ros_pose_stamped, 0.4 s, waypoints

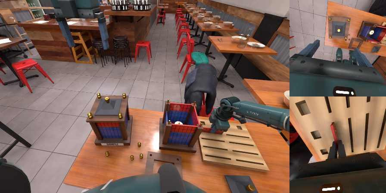R 549 -299 49, 0 0 -100, -100 -1 0, 6. L 476 263 510, 0 0 -100, 0 -100 0, 110. Base. Camera 112 14 639, 74 13 -66, 17 -99 0
right_pose: {position: {x: 0.5495, y: -0.2989, z: 0.0493}, orientation: {x: -0.711, y: 0.703, z: 0.000, w: 0.000}}
right_gripper: {position: 0.0057}
left_pose: {position: {x: 0.4763, y: 0.2630, z: 0.5101}, orientation: {x: 1.000, y: 0.000, z: 0.000, w: 0.000}}
left_gripper: {position: 0.1100}
base: {forward: 0.0000, left: 0.0000, turn_left: 0.000}

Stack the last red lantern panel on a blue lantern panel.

right_pose: {position: {x: 0.5495, y: -0.2990, z: 0.0664}, orientation: {x: -0.711, y: 0.703, z: -0.001, w: 0.001}}
right_gripper: {position: 0.0000}
base: {forward: -0.0001, left: -0.0002, turn_left: 0.000}
